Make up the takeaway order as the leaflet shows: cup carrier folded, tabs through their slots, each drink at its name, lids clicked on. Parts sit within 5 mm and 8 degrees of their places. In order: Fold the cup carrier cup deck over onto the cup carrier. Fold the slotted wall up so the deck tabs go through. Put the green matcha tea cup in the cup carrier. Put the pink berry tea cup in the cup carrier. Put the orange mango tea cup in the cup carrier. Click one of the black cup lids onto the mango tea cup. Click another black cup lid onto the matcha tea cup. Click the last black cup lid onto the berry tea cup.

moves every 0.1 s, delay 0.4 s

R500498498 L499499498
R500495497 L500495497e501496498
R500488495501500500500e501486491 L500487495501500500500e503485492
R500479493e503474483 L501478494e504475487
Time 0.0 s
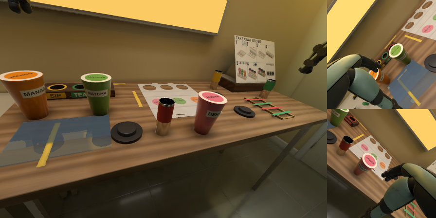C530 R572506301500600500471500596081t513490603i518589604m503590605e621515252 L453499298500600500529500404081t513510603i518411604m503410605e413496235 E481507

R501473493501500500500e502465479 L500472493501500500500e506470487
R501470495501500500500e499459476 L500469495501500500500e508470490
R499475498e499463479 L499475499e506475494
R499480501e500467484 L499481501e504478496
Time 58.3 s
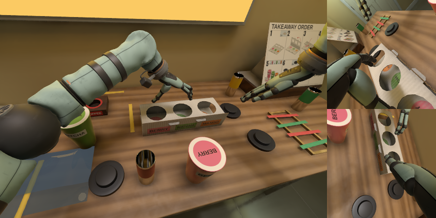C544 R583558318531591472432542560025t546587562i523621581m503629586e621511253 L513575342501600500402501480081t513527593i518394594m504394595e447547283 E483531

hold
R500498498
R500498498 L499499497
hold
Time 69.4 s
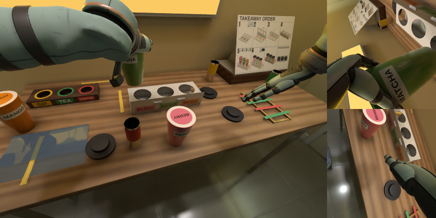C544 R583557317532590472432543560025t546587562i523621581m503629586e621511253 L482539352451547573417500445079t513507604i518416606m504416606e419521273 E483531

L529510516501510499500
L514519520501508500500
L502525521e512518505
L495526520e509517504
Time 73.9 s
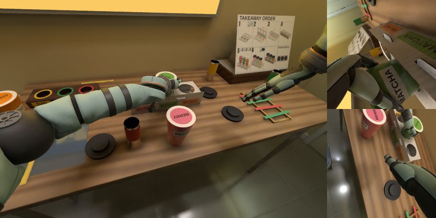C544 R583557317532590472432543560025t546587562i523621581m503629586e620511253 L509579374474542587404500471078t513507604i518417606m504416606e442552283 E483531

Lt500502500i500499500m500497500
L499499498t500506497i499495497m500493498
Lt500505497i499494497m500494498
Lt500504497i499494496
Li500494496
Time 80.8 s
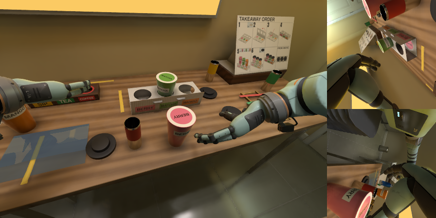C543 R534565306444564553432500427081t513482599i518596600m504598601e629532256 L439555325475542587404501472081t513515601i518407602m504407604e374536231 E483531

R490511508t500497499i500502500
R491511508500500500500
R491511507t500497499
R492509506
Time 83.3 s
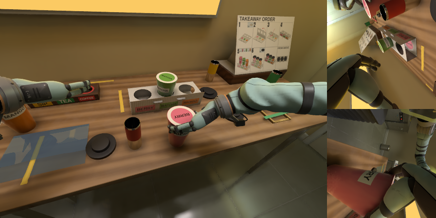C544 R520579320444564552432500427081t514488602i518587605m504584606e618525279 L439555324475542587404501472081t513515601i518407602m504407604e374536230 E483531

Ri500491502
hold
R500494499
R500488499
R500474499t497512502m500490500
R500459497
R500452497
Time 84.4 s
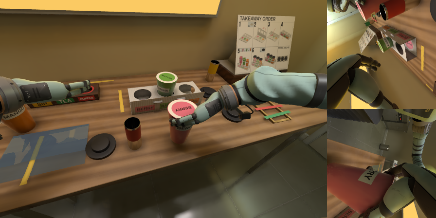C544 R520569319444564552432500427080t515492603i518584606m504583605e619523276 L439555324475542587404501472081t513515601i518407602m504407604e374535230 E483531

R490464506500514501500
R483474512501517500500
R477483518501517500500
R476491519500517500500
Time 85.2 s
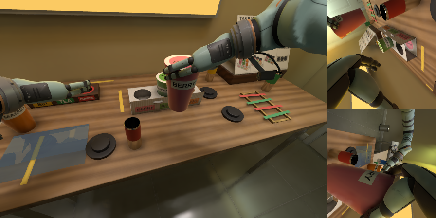C544 R514538326460564565415501447080t513491603i518584606m504583605e614516279 L439555324475542587404501472081t513515601i518407602m504407604e374536230 E483531

R483499513500517500500
R482498515501518500500
R482498515501518500500
R483498514501517500500
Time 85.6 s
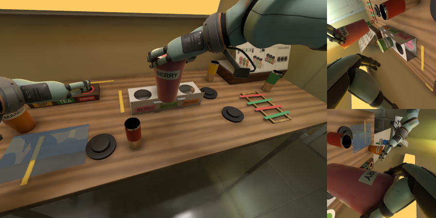C544 R506537334479564573404500472080t513491603i518584606m504583605e605507283 L439555324475542587404501472081t513515601i518407602m504407604e374536230 E483531

R483498514501517500500
R480500518500518500500t498511502i499492502e455486509
R477504524500518500500e449489511
R479512526501517500500e450497513
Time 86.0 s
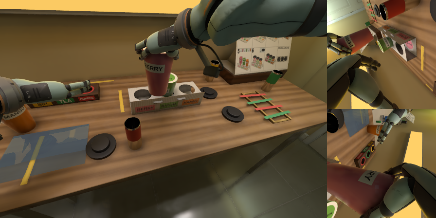C544 R499537341499565576400500498080t513491603i518584606m504583605e592498287 L439555324475542587404501472081t513515601i518407602m504407604e374536230 E483531

R483518525501516500500e455504514
R490523524500510499500e466511515
R494525521500504499500
R496527519
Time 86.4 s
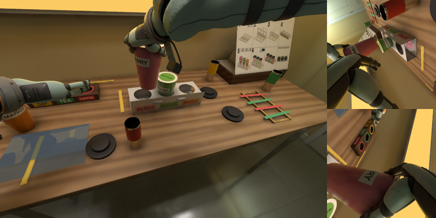C544 R490538350519565574403500525081t513491603i518586605m504583605e574492291 L439555324475542587404501472081t513515601i518407602m504407604e374535230 E483531

R497526519
R499518513
hold
hold
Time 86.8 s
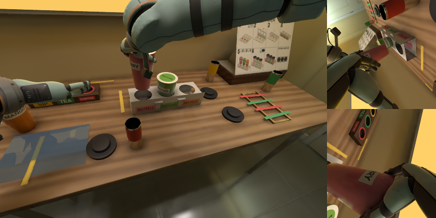C544 R484548360530564570408500540081t514491603i518586605m504583605e560496297 L439556324475542587404501472081t513515601i518407602m504407604e375536230 E483531

hold
hold
hold
hold
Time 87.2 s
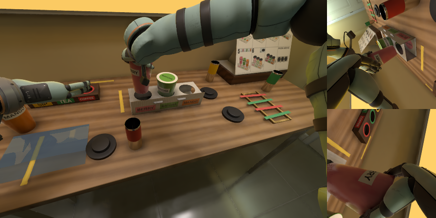C544 R483556366531564570408500540081t514491603i518586605m504583606e556501301 L439556324475542587404501472081t513515601i518407602m504407604e375535230 E483531

R502499499t497510501i500490502m499489500
hold
R502497498
hold
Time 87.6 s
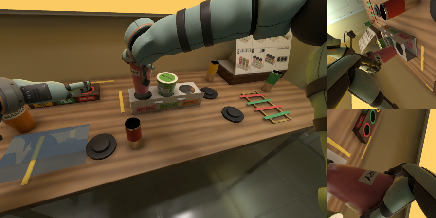C544 R483556366531564570408500540081t514491603i518586605m504583606e556501301 L439556324475542587404501472081t513515601i518407602m504407604e375536230 E483531

hold
R501506500502500500500
R501516501503500499500
R501522501
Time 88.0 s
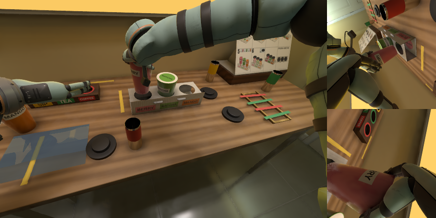C544 R483556366531564570408500540079t514493604i519585606m504584606e557501301 L439556324475542587404501472081t513515601i518407602m504407604e375536230 E483531

R502525500
R502527499e493515509
R501526498e492516509
R500520497e494515508
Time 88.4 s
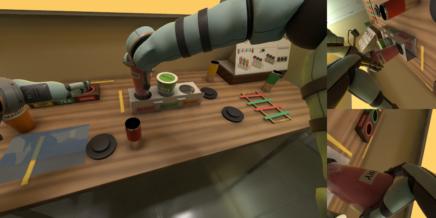C544 R483560367531562572408500540079t514493604i519585605m504584606e556503303 L439556324475542587404501472081t513515601i518407602m504407604e375536230 E483531

R501513498e496510505
R501508498e496508504
R501505498e497506503
R501501498e497504502
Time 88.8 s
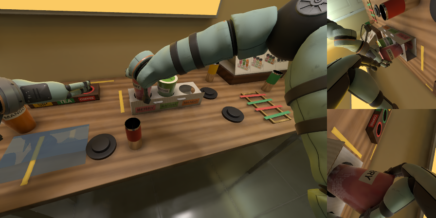C544 R484572367531562572408500540079t514493604i519585605m504584606e554509306 L439556324475542587404501472081t513515601i518407602m504407604e375536230 E483531

Re498504502
hold
Rt496509501i499490502m500487500
R502500500t497507501i499492502m500490500
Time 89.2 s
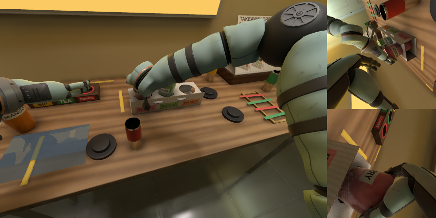C544 R484578367531562572408500540079t514493604i519585605m504584606e553512308 L439556324475542587404501472081t513515601i518407602m504407604e375535230 E483531

Rt499502501i500498501m500497501
Rt501500500i501500500m500501500
Rt501500500i501500500m500501500
Rt501500500i501500500m500502500
Rt500499500m500503500
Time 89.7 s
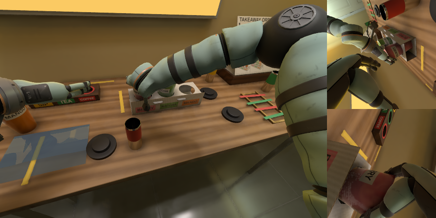C543 R484578368531562572408500540080t513492603i518586605m504584606e553513309 L439556325475542587404501472081t513515601i518407602m504407604e375536230 E483531

Rt500495499i500503498m500506499
Rt499494498i500507496m500507498
Rt499496498i499508495m500505498
R501499499i499509494
Rt499501499i499508494
Ri500501498
Rt499502500i500496502
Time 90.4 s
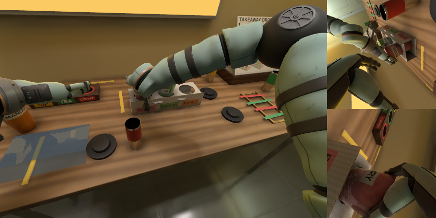C543 R484579368531562572408500540081t514485601i519590604m504591605e553513309 L439556325475542587404501472081t513515601i518407602m504407604e375536231 E483531

Rt500502499
hold
hold
Ri500499501
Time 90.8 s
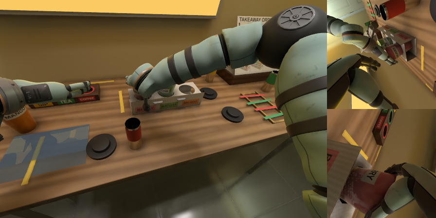C543 R484579367531562572408500540081t513483600i518598599m503593604e553513309 L439556324475542587404501472081t513515601i518407602m504407604e375536230 E483531

Rt500501501
Rt500502501
R501498499
Rt499500501
hold
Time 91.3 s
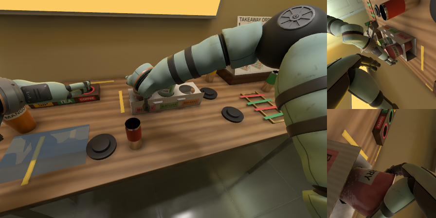C543 R484579367531562572408500540081t513485599i517593602m503593604e553513309 L439556324475542587404501472081t513515601i518407602m504407604e375536230 E483531

Rt500499501
hold
R498494494 L491498495500498500500t500505497i500495496m500495496
R494485484 L472496487499495500500t499506497i500494496m500493496
R491477476e493483490 L458495481499493500500t499505497
R490473473 L454495479499492500500t500503498
R491467474 L454495480498491499500
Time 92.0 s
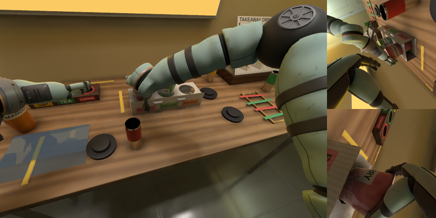C543 R484579367531562572408500540081t513485601i517592602m503593604e553513309 L439556324475542587404501472081t513515601i518407602m504407604e375536230 E483531

R494458477499501501500 L456495482498491499500
R507458483497502503500 L456496482499492500500
R528466490496503504500 L456495482499492500500
R544474497494504504500e542489489 L461502488498493500500
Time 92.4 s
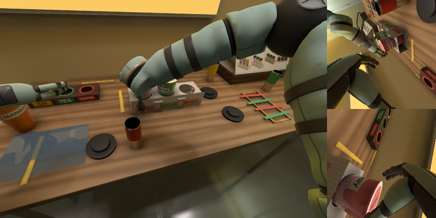C544 R480570359531562572408500540081t513485601i517592602m503593604e552505304 L423554317467543584407501463081t512520598i518402599m504400600e372531214 E483531

R551481503493505505500e547495489 L470515498498495500500
R553486506492506506500e549502490 L480518504499497500500
R554488506492506506500e550507488 L491509503
R554487505492506506500e548509486 L499501500
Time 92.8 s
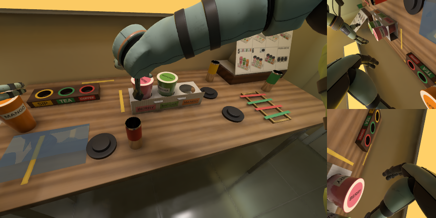C544 R483554351530565569409498542081t513486601i517592602m503593604e559496298 L402553309458545578412501452081t513521598i518401599m504400600e375526197 E483531

R555486504492506506500e545512485
R555486504492506506500e543518486
R554487505492506506500e540523487
R554487506492506506500
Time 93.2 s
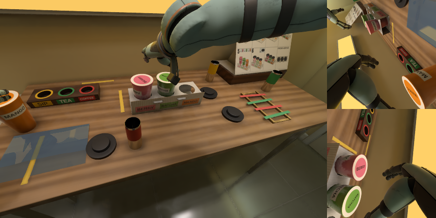C544 R505548352529575559413495549081t513486601i517592602m503593604e581496292 L392559310454547576415501448081t513521598i518401599m504400600e374526195 E483531

R553487506492505506500
R541490504494504504500
R520494501
R504497499499501500500
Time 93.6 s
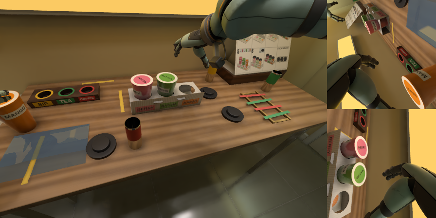C543 R528543355526584547418494556081t513486601i517592602m503593604e601504286 L392559310454547576415500448081t513521598i518401599m504400600e374527195 E483531

hold
hold
L496511508t500496502i500502501m500502501
L491524516m500503501
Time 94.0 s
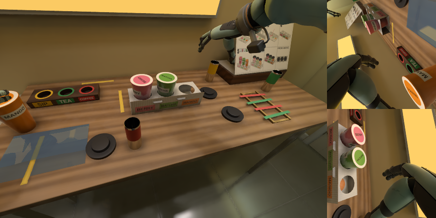C543 R544539356522590538421493561081t513486601i517592602m503593604e610510280 L392559310454547575415500448081t513521598i518401599m504400600e374527195 E483531

L488529519t500499500m500503501
L488528519t500498501m500501500
L489523517t500494503i500504502m500503501
L490516515t500499501i500500501m500499500
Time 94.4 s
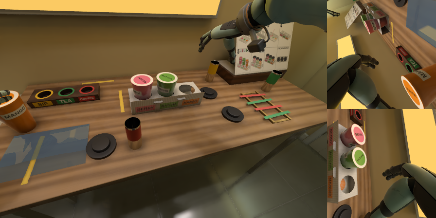C543 R544539356522590538421494561081t513486601i517592602m503593604e610510280 L391561311454547575415500448081t513520598i518402599m504400600e373527197 E483531

L491511514t500497501i500502501m500502501
L492509513t500502499i501500500m500500501e500506518
R501499499 L493509513t500497501i500504502m500502501e500504516
L493508512t500502499i500499500m500500501e501504516
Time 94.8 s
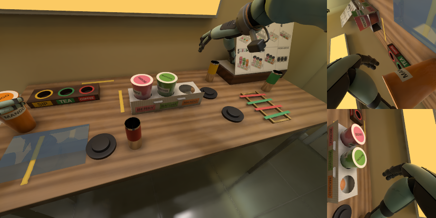C544 R544539356523590538421494562081t513486601i517592602m503593604e610510280 L386574320454547575415500448081t513516600i518404600m504403601e371534206 E483531

L496504506i500499500e500504510
L499500501e500503504
Le500501502
hold
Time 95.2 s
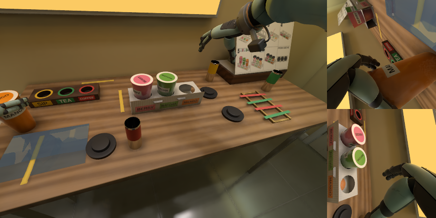C544 R544539356522590538421494562081t513486601i517592602m503593604e610510280 L382579326454547575415500448081t513515600i518406601m504404602e371536212 E483531

Lm500500499
hold
L502499499
L502498498
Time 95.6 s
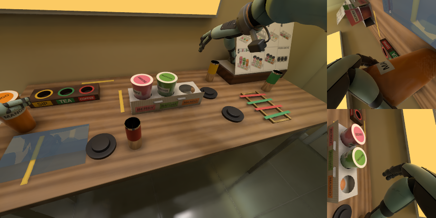C544 R545539356522590538421494562081t513486601i517592602m503593604e610510280 L381581328454547575415500448081t513516600i518405601m504404603e371537214 E483531

hold
hold
L501499499
hold
Lt500496503i500507504m500504503
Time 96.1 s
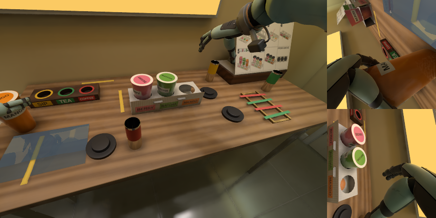C544 R545539356522590538421494562081t513486601i517592602m503593604e610510280 L381580328454547575415500448081t513516600i518405601m504404602e371537214 E483531

hold
Li500507503m500505503
Lt500493503i500504502m500506502
Lt500493502i500503501m500506501
Lt500499500m500505500
Li500499500m500504500
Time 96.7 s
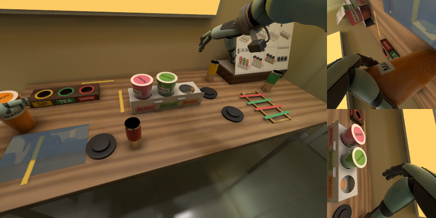C544 R545539356522590538421494562081t513486601i517592602m503593604e610510280 L381580328454547575415500448081t512515602i518409603m504407604e371537214 E483531

Lm500505500
Lm500505500
Lm500505500
Lt500488503i500503501m500501500
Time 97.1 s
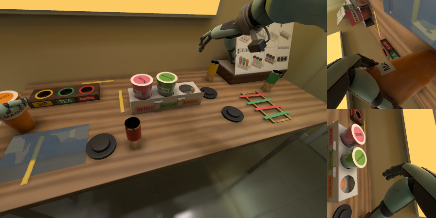C544 R544539356522590538421494562081t513486601i517592602m503593604e610510280 L381580328454547575415500448081t513510603i518413605m504413605e371537214 E483531

Lt500481503i500508502m500503500
Lt500475503i499512503m500506500
Li499512503m500508501
hold
Lm500509500
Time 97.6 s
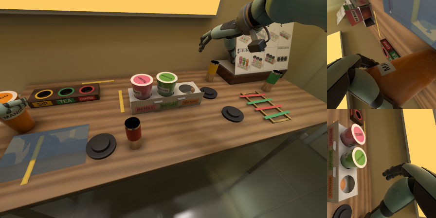C544 R544539356522590538421494562081t513486601i517592602m503593604e610510280 L381580328454547575415500448081t513511603i518413605m504417605e371537214 E483531

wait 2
L501493499
L501486499
L502472499t497479502e505478501
L502459498e506473499
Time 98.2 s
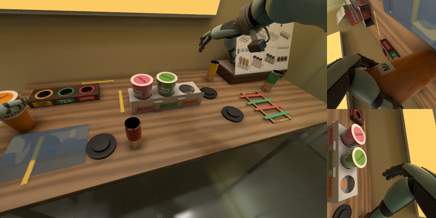C544 R544539356522590538421494562081t513486601i517592602m503593604e610510280 L381580328454547575415500448079t514507604i518415606m504416605e371537214 E483531

L502452497e505479496
L503452498e503488496
L502453499e502493498
L501453499e503491501
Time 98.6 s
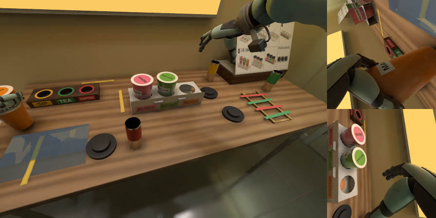C544 R545539356523590538421494562081t513486601i517592602m503593604e611510280 L381573328454547575415500448079t515507604i518415606m504417605e372532213 E483531

L501453498
L501455498
L502471498
Lt496479502i500511502
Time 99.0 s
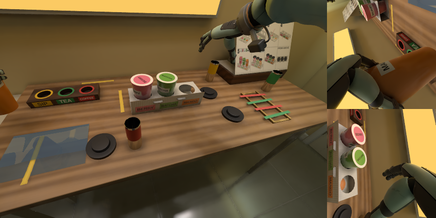C544 R545539356523590538421494562081t513486601i517592602m503593604e611510280 L381553328454547575415500448079t514507604i518415606m504417605e373526211 E483531

L501497499
hold
B500499500
B503493500
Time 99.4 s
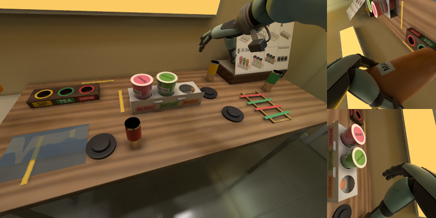C544 R545539356522590538421494562081t513486601i517592602m503593604e611510280 L381539327454547575415500448079t514507604i518415606m504416605e374522211 E483531

B508480500
B514467500
B518456499
B521450499
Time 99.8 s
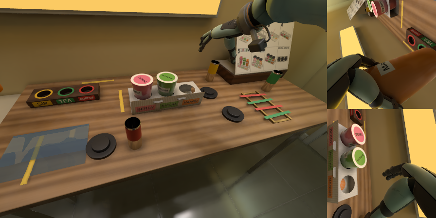C544 R545539356523590538421494562081t513486601i517592602m503593604e611510280 L381539328454547575415500448078t513507604i519416606m504416605e375522211 E483531

L504497500 B522447500
B521449500
B518456499
B514466499
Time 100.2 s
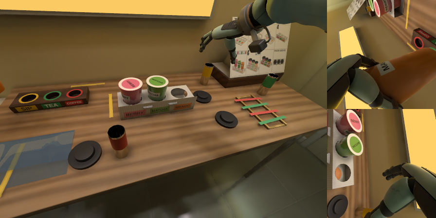C543 R545539356523590538421494562081t513486601i517592602m503593604e609510279 L382539328454547575415500448078t513506604i519416606m504416605e373522210 E483531

B509478500
hold
hold
hold
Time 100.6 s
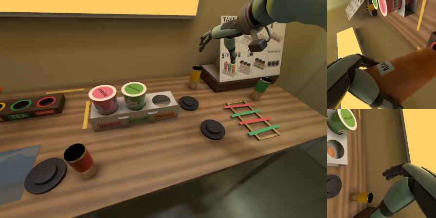C544 R544539355522590538421494562081t513486601i517592602m503593604e608510277 L381539327454547575415500448078t513506604i519416606m504416605e372522208 E483531

Lt498481502i499508502m499510501
hold
hold
hold
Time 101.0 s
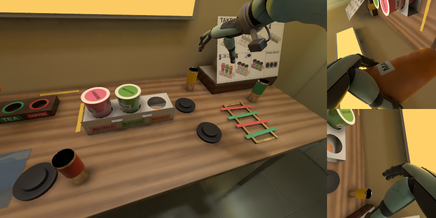C544 R544539355523590538421494561081t513486601i517592602m503593604e610510280 L381539327454547575415500448078t513506604i519416606m504416605e374523210 E483531

hold
hold
hold
hold
